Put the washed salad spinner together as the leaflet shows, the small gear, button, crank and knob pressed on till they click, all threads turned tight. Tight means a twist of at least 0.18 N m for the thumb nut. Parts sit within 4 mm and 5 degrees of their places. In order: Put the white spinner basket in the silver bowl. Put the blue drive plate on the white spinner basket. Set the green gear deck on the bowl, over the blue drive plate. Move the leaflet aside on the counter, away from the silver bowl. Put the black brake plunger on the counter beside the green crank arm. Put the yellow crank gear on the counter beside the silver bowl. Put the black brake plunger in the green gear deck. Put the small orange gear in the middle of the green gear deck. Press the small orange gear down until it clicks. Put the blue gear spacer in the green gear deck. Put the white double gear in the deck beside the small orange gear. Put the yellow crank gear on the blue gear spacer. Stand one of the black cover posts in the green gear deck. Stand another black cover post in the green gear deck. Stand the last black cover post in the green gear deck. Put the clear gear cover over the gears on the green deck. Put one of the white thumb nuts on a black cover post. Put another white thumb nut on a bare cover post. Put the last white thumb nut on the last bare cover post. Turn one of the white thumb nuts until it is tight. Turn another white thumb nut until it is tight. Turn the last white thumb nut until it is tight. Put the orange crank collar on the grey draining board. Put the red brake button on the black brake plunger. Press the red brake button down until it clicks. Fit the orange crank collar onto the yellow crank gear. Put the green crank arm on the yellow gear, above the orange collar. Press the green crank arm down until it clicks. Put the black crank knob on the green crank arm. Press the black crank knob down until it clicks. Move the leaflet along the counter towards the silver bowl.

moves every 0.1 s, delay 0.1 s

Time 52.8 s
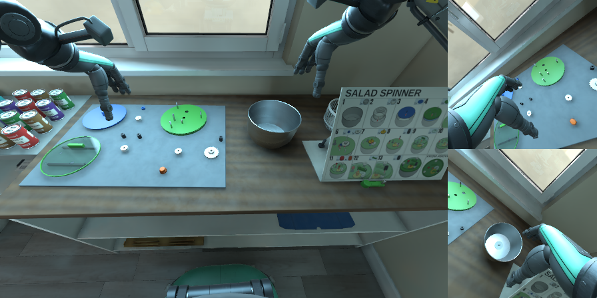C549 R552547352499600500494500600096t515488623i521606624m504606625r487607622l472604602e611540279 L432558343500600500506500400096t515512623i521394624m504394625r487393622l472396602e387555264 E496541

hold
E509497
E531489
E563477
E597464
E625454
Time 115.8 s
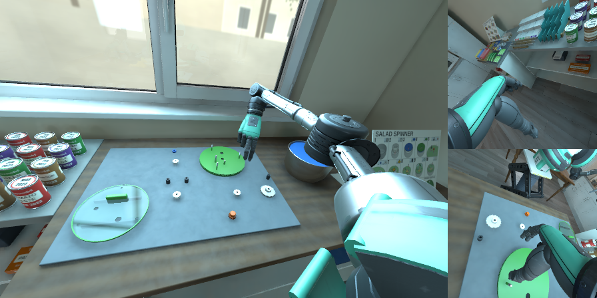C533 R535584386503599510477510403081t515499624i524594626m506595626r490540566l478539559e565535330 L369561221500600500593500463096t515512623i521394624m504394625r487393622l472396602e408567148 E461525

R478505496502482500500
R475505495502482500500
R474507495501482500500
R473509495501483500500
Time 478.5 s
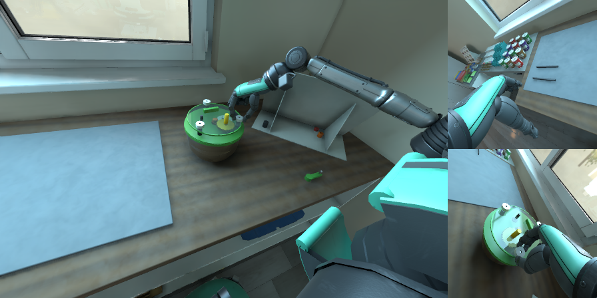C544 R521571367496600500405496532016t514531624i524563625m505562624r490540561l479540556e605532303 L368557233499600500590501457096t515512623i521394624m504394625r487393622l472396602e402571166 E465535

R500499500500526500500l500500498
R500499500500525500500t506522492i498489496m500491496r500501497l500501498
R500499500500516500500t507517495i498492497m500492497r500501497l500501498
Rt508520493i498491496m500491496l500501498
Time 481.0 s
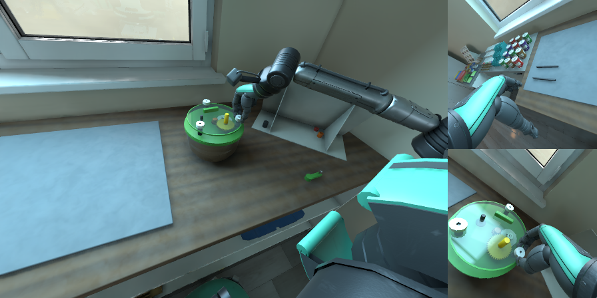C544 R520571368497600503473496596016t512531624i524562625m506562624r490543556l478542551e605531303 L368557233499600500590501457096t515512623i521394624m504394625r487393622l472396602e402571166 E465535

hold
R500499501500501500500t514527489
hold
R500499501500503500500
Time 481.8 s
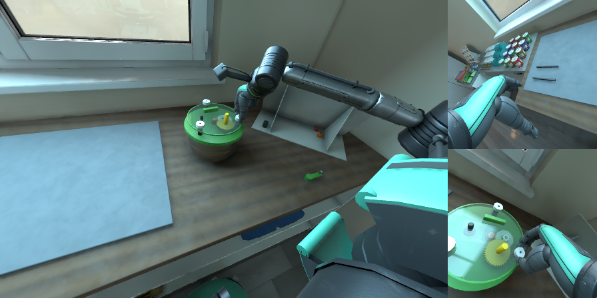C544 R520571368498600503499497600016t512531624i524562625m506563624r490543556l478542551e602532307 L368557233499600500590501457096t515512623i521394624m504394625r487393622l472396602e402571166 E465535

hold
R500499501500501500500
hold
R500500501500500500500t515527489
R500500501500496500500t514525490i498490496m499490495
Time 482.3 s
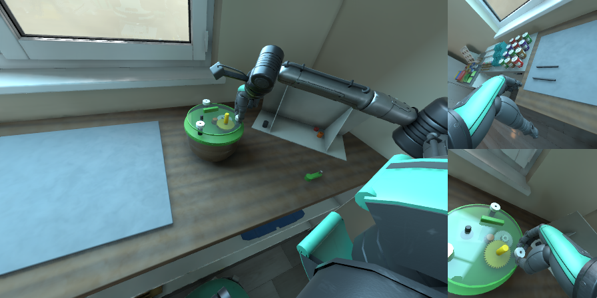C544 R520571368498600504502496600017t513530624i524562625m506563624r490543556l478542551e600532309 L368557233499600500590501457096t515512623i521394624m504394625r487393622l472396602e402571166 E465535

R501499501500492500500t505521493i498491497m499490496
R501499500500490500500t502519493i499492497m499491496
R501499500500491500500t500514496i499494498m500494498
R501499500500494500500t500505498i500498499m500498499
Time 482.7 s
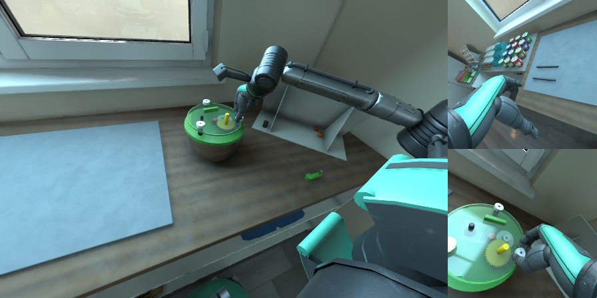C544 R520571368498600504492496600015t523532624i523561625m505562624r490543556l478542551e602532307 L368557233499600500590501457096t515512623i521394624m504394625r487393622l472396602e402571166 E465535

Rt500499500i499500500m501501500
Rt500498500i500501500m500502500
Rt500498500i500501500m500502500
Rt500498500i500502500m500503500
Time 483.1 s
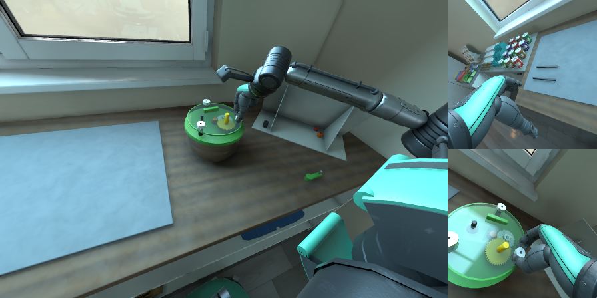C544 R520571368498600504487496599019t523530624i523563625m506564624r490543556l478542551e603532306 L368557233499600500590501457096t515512623i521394624m504394625r487393622l472396602e402571166 E465535

Rt498495500i500505500m500505500r500499501l500499501
Rt496495500i500505500r500497503l500500503
Rt494496500r500498506l500499503
Rt495498501m501501501r500499504l501498506
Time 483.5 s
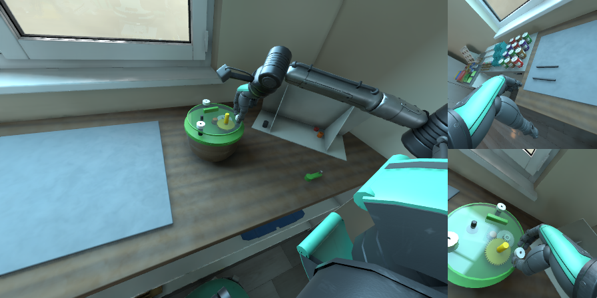C544 R520571368498600504487496599028t520525624i523568625m506569624r490541558l478541553e603531306 L368557233499600500590501457096t515512623i521394624m504394625r487393622l472396602e402571166 E465535

Rt496499501i500501501r500500503
Rr500500502l500500503
Ri500501500r500500502l500500502
Rr500500502
Rr500500502
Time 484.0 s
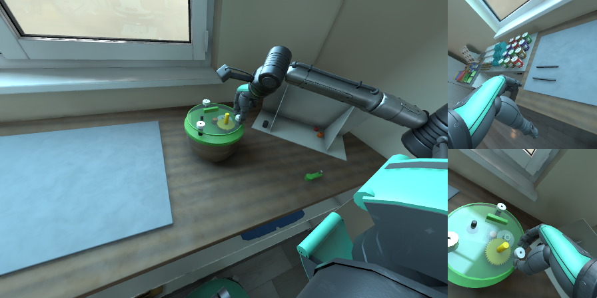C544 R520571368498600503487496599031t516524625i523569625m507569625r490540563l478539559e603531306 L368557233499600500590501457096t515512623i521394624m504394625r487393622l472396602e402571166 E465535

Rr500500502l501500501
R500500500r500500502
R500501500t499504500i500498500m500497500
Rt499506500i500492500m500495500
Rt500506500i500496500m500495500
Rt500506500i500495500m500495500
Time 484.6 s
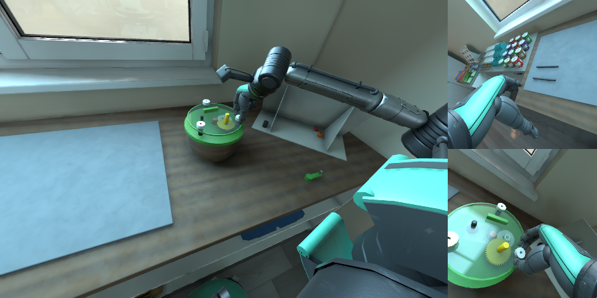C544 R520571368498600503487496599026t515526625i523567625m507567625r490540566l479539559e603532306 L368557233499600500590501457096t515512623i521394624m504394625r487393622l472396602e402571166 E465535

Rt500502499i501500500m500499500
Rt501512497i499495499m499495498r500500499l500500499
Rt502522492i499490497m499491495r500500497l500500497
Rt503529489i498487496m499487494
Rr500500497
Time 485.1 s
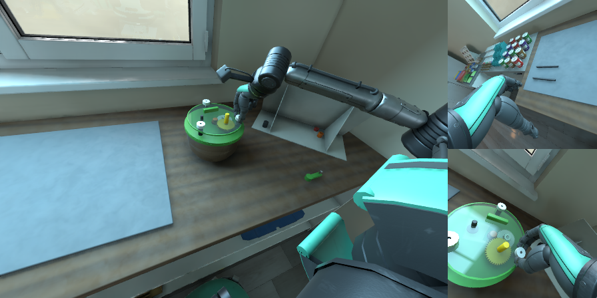C544 R520572368498600503487496599018t515530624i523563625m506563625r490540565l479539559e603532306 L368557233499600500590501457096t515512623i521394624m504394625r487393622l472396602e402571166 E465535

Rt501520493i498491497m500491496r500500497l501501498
R501499500500502500500t501519494m500491497l501501498
R501499500500510500500r500500497l501501498
R500499501500520500500r500500497l500500498
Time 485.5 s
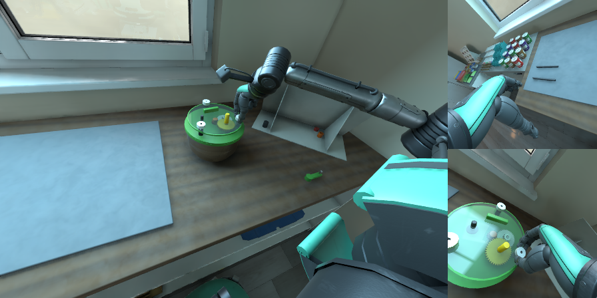C544 R520572368498600503490496599017t516531624i523562625m506563625r491540561l479540555e603532306 L368557233499600500590501457096t515512623i521394624m504394625r487393622l472396602e402571166 E465535

R500499501500526500500
R500499501500526500500i499492498r499501498l500500498e482497518
R501499501500516499500t506522492i499492497m499488495l500501498
R502499500500506499500t508525491i499492497m499487494r500501498
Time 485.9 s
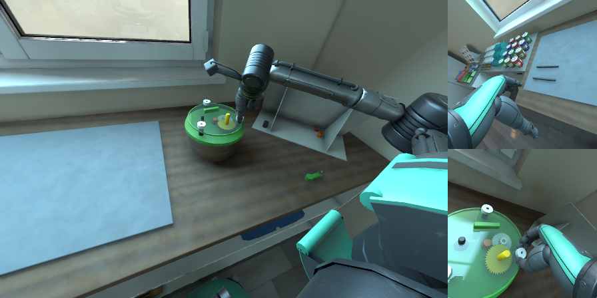C544 R520572368499600504523497597016t510531624i523560624m506564625r490541558l479540553e597532312 L368557233499600500590501457096t515512623i521394624m504394625r487393622l472396602e402571166 E465535

R502500500t510528489i498492497m499485493r500501499
Rr500501499l500501499
Rt510527490m499486494r499502499
R501499501500495500500t510524491i499493497m499487494
R501499500500490500500t510523492i499494498m499488495
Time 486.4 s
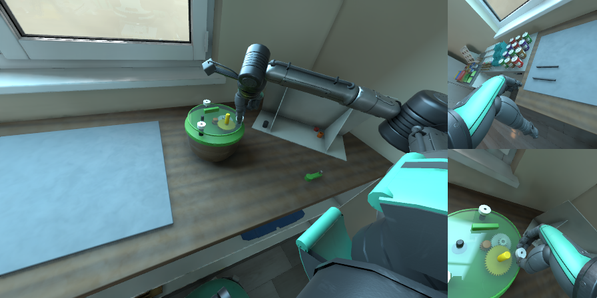C544 R520572368500600504525496597016t510531624i523559624m506564625r490542556l478542551e596531313 L368557233499600500590501457096t515512623i521394624m504394625r487393622l472396602e402571166 E465535

R502499500500487500500t510522493i499495498
R502499500500487500500t507516496i499496499m500491497
R501499500500491500500t501506499i499498499m500497499
Rt498500500i500499500m500501500
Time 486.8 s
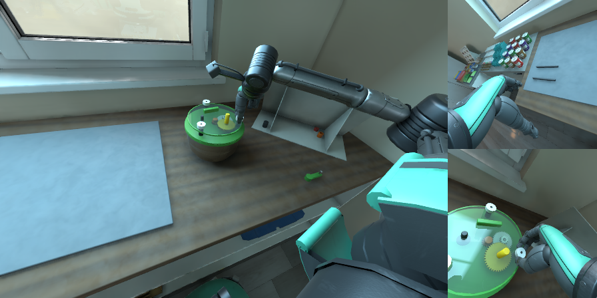C544 R520572368499600504509497600017t513531624i524561625m506564625r490543556l478542551e599531310 L368557233499600500590501457096t515512623i521394624m504394625r487393622l472396602e402571166 E465535

Rt498499500i500500499m500502500
Rt498499499i500501500m500502500
Rt499498499i500502500m500503500
Rt500494499i500506500m500506500r500499501l500499501
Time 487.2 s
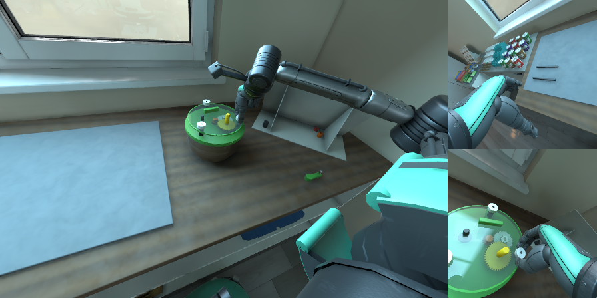C544 R520571368499600504506496600021t512528625i524562624m506566625r490543556l478542551e600531309 L368557233499600500590501457096t515512623i521394624m504394625r487393622l472396602e402571166 E465535

Rt502494500i500508501m500504500r500499502l500500503
Rt503497500i500506500m500502500r500498506l500499504
Ri500503501r500499504l501498506
R500500500r501498504
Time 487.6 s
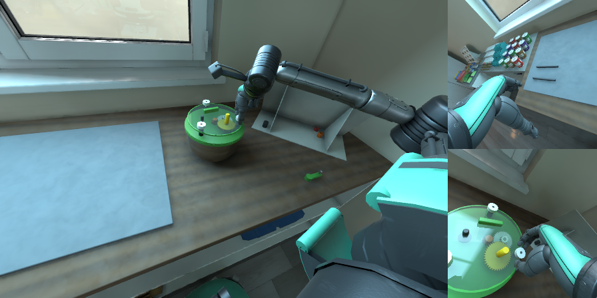C544 R520571368499600504506496600032t513523624i524569625m506570625r490541558l478542554e600531309 L368557233499600500590501457096t515512623i521394624m504394625r487393622l472396602e402571166 E465535

Rr501498503l500499502
Rr500499503l500500502
hold
Rr500501503l501499502
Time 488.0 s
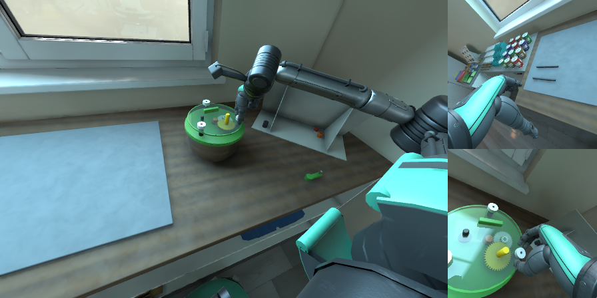C544 R520572368499600504506496600032t514523624i524570626m506570625r490539564l478540558e600531309 L368557233499600500590501457096t515512623i521394624m504394625r487393622l472396602e402571166 E465535

R500498500r500501502
R500491500
R499484500500499500500
R494483503500495500500
R490486506500490501500
